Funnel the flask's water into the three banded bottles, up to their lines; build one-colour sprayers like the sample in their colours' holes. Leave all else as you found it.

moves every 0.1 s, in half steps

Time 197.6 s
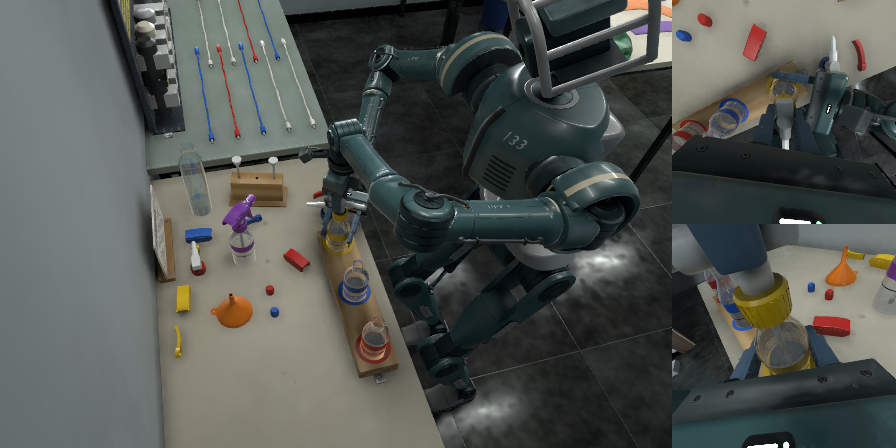C551 R516753439474538411404500528057e550703555 L517729445499600500548501588024e547660379

R503500501500494500493 L502500506501576502500
L502500506503550501500
L501500504503528501500
hold
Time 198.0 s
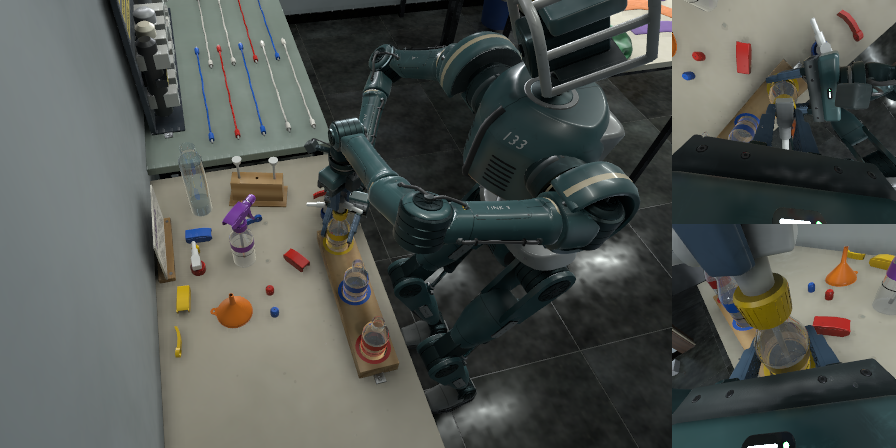C551 R516753439474538411404500528057e550703555 L517729446499600500570501571023e547661379

hold
hold
hold
hold
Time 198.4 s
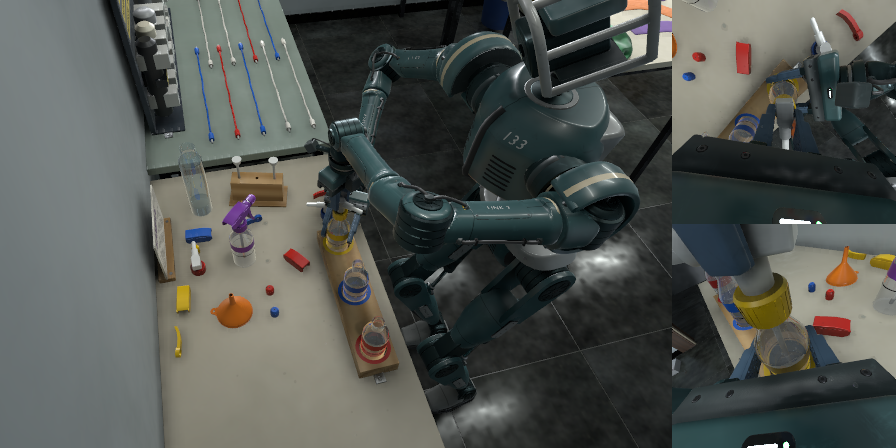C551 R517753439475538411404500528057e549703555 L517729446499600500570501571023e547661379

hold
hold
hold
hold
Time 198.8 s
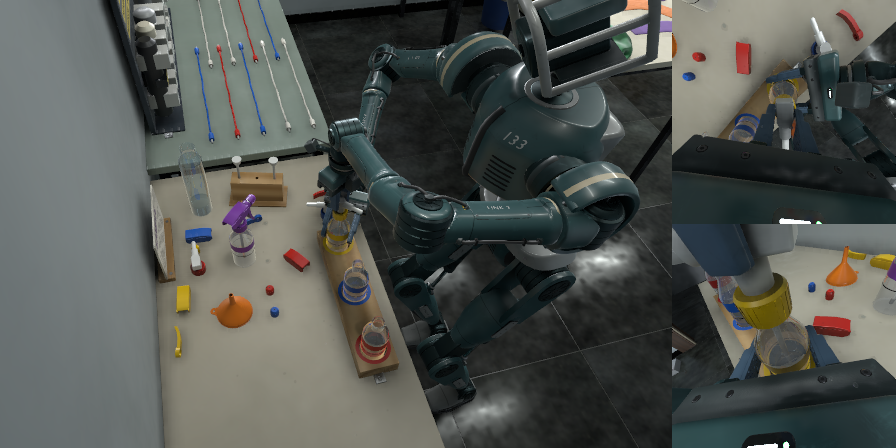C551 R517753439475538411404500528057e549703555 L517729446499600500570501571023e547661379

L501500502502488499500
L501500502502472499500
L498500501502464499500
L498500501503464498500
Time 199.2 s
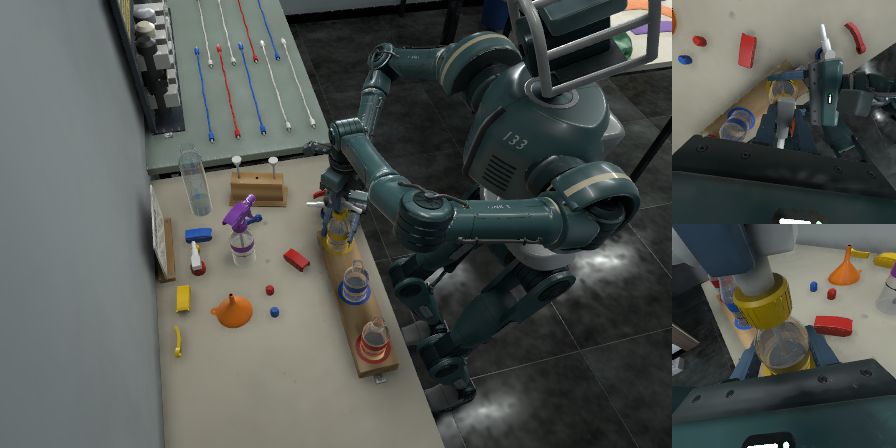C551 R517753439477538410403501526057e549702555 L517729446499600500556501583021e547660379

L498500501504476499500
R501500497501500504500
L498500501502494499500
R499500498
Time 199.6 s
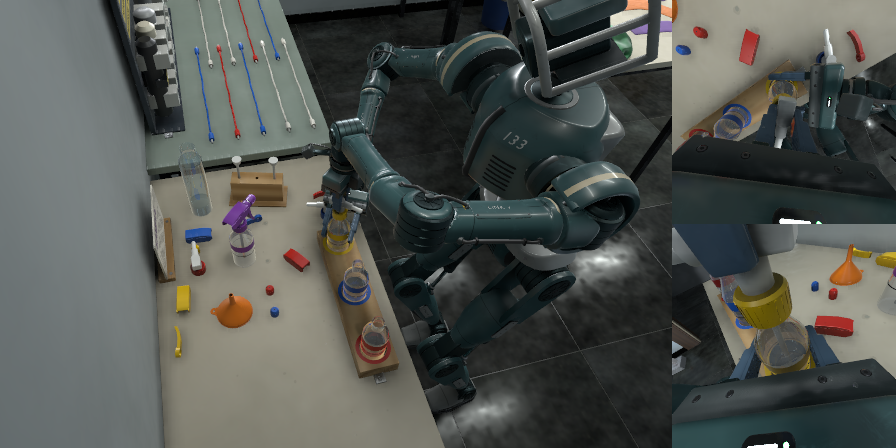C551 R517753439478538410403502525057e548702555 L517729446498600500551501586020e547660379

hold
hold
hold
hold
